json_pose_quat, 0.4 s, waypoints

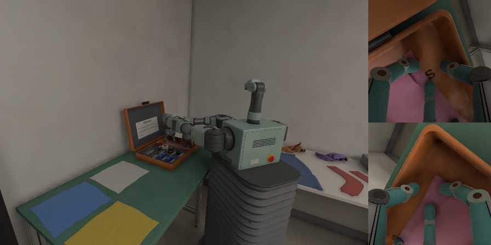R 600 107 25, 22 -23 -95, -66 67 -32, 35, tips 0 -26 146, 22 13 146, -22 13 146. L 731 218 25, 19 -22 -96, 63 -72 29, 35, tips 0 26 147, 22 -13 146, -22 -12 146. Base. Camera -626 653 622, 89 -36 -28, -36 -93 4
{"right": {"position": [0.600, 0.107, 0.025], "rotation": [0.060, -0.374, 0.913, -0.152], "gripper": 0.035, "thumb": [0.000, -0.026, 0.146], "index": [0.022, 0.013, 0.146], "middle": [-0.022, 0.013, 0.146]}, "left": {"position": [0.731, 0.218, 0.025], "rotation": [0.138, 0.925, 0.351, 0.053], "gripper": 0.035, "thumb": [0.000, 0.026, 0.147], "index": [0.022, -0.013, 0.146], "middle": [-0.022, -0.012, 0.146]}, "base": [0.000, 0.000, 0.000]}

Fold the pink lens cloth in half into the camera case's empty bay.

{"right": {"position": [0.601, 0.107, 0.024], "rotation": [0.060, -0.371, 0.915, -0.147], "gripper": 0.037, "index": [0.024, 0.014, 0.147], "middle": [-0.023, 0.013, 0.147]}, "left": {"position": [0.731, 0.218, 0.023], "rotation": [0.136, 0.925, 0.350, 0.054], "gripper": 0.038, "index": [0.022, -0.013, 0.147], "middle": [-0.024, -0.014, 0.147]}}
